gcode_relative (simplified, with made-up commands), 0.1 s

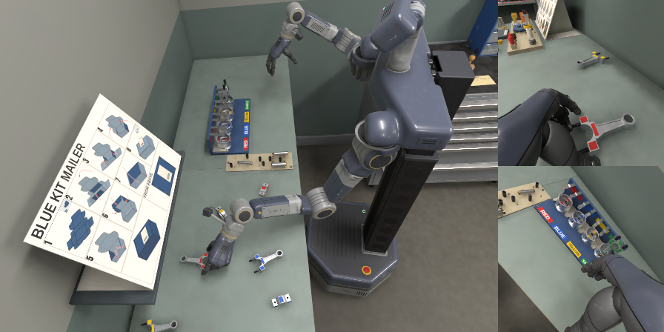R 422 -367 242, -24 -11 -97, 87 41 -26, 96, tips 15 -12 123, 21 106 124, 4 106 125, -13 107 122, -28 104 102. L 590 495 27, 55 3 -83, 6 -100 0, 48, tips 15 -4 125, 15 -90 126, 6 -43 75, -10 -40 66, -21 -39 59. Base. Camera 263 890 1074, 19 -61 -77, -98 -19 -9

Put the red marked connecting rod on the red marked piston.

T2 G91 G1 X2.0 Y0.0 Z-2.3 A0.0 B0.0 C0.0 S47.6
